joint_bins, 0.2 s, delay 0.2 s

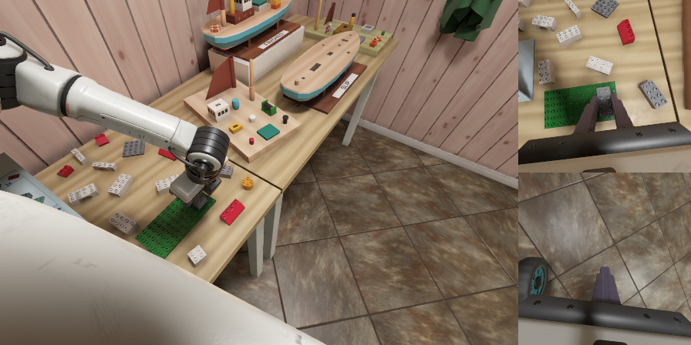R joints -16 9 9 28 -87 -3 -97, 72 -423 333, 19 -27 -94, -5 -96 26, 0. L joints 86 52 -119 118 -119 85 155, 375 334 770, 6 40 -91, 99 -14 0, 30. Torso joints 343. Base. Head 25 52. Camera 138 31 1305, 56 26 -79, 42 -91 0

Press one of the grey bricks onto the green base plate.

127 128 129 129 136 128 119 0 127 128 128 127 128 126 127 42 128 128 128 128 128 128
